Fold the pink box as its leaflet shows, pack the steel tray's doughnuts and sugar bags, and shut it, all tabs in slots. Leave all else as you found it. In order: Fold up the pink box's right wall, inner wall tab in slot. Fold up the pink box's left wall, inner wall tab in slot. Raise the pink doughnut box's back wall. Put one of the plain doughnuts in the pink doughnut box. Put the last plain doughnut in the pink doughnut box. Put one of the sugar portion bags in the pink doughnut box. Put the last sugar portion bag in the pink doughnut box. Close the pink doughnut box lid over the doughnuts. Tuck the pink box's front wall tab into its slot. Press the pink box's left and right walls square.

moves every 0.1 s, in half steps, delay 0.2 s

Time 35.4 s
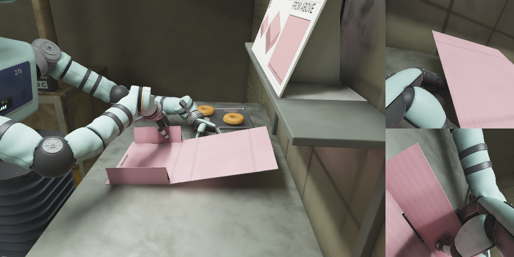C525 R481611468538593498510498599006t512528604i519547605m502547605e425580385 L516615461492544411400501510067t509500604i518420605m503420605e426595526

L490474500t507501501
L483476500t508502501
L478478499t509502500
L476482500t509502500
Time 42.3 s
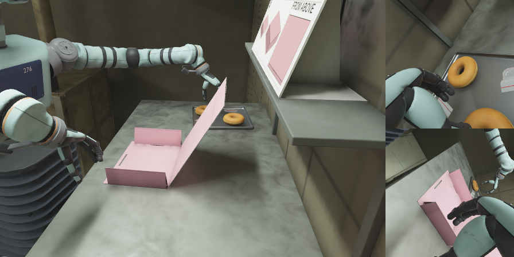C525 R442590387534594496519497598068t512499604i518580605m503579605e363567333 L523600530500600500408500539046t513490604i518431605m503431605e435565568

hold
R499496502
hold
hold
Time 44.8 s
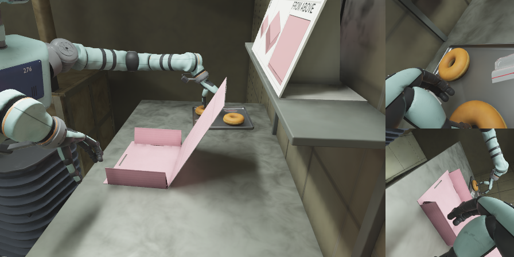C525 R442590387534594496519497598068t512499604i518580605m503579605e363567333 L523611531500600500408500538046t513490604i518431605m503431605e433570568

L497510500
L497502500
hold
Lt500497500i500503500m500503500
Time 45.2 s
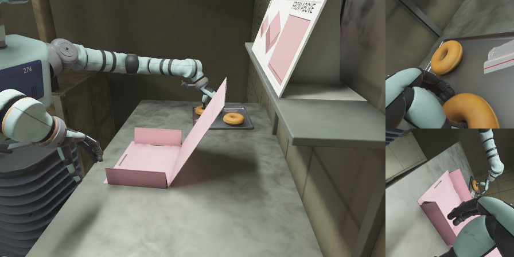C525 R442590387534594496519497598068t512499604i518580605m503579605e363567333 L523615531500600500408500539046t513490604i518431605m503431605e433571568

Lt500494500i500505500m500505500
Li500505500m500505500
Lt500495500i500505500m500505500
Lt500496500i500505500m500505500
Lt500496500i500506500m500505500
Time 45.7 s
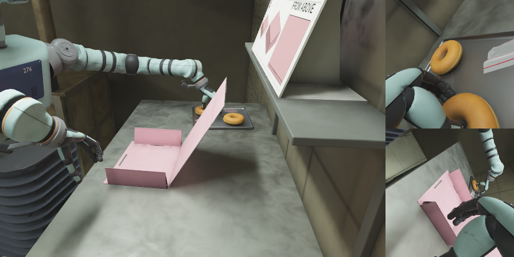C525 R442590387534594496519497598068t512499604i518580605m503579605e363567333 L523615531500600500408500539036t513485604i518436606m503436605e433571568

Lt500496500i500506500m500505500
Lt500496500i500506500m500505500
Lt500496500i500506500m500505500
Lt500499500i500502500m500501500
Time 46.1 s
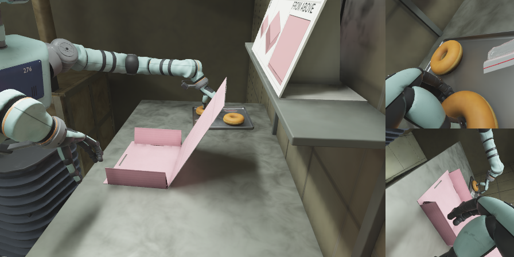C525 R442590387534594496519497598068t512499604i518580605m503579605e363567333 L523615531500600500408500539027t513481605i518442606m503442605e433571568

Lt500494499i500504499
Lt500489498i500506498m500501499
L498492499t501488497i500507498m500503499
L498466499
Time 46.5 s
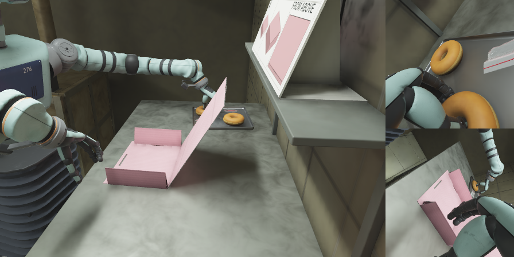C525 R442590387534594496519497598068t512499604i518580605m503579605e363567333 L523615531500600500408500539025t513481605i518444606m503443606e433571568

L497438500t501488497i499509497m500505498
L496420499
L497416500
L498444499
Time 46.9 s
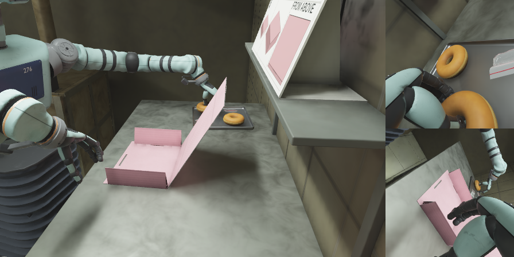C525 R442590387534594496519497598068t512499604i518580605m503579605e363567333 L523606531500600500408500539022t513479604i518445605m503444605e434566569

L498478499
hold
hold
L481476479
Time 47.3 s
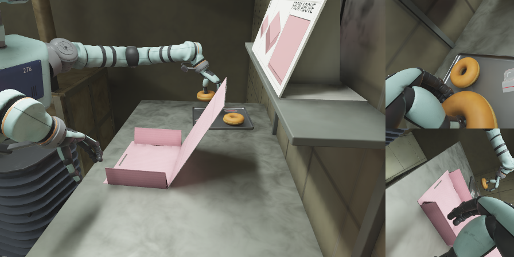C525 R442590387534594496519497598068t512499604i518580605m503579605e363567333 L523597531500600500408500539021t513479604i517446605m503445604e434563569

L463458452
L443466425
L429484403
L423494397
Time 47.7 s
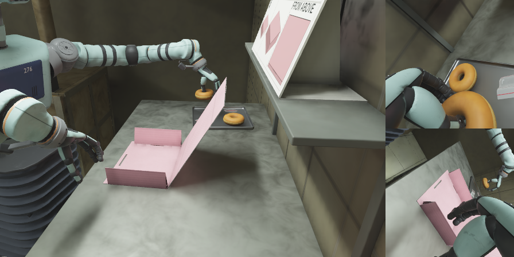C525 R442590387534594496519497598068t512499604i518580605m503579605e363567333 L518592524501600500408501538020t513479604i517446605m503445604e433560571

L423496394
L421496393
L421496393
L425498391
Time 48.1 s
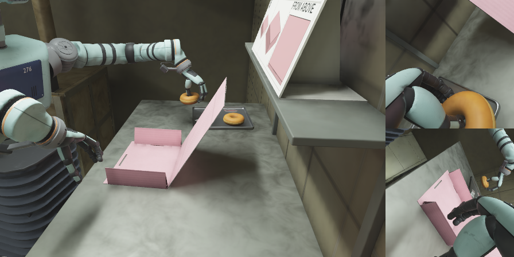C525 R442590387534594496519497598068t512499604i518580605m503579605e363567333 L501592502501600500408501538020t513478604i517446605m503445604e435560569

L432498388
L441496383
L448496380
L452496378
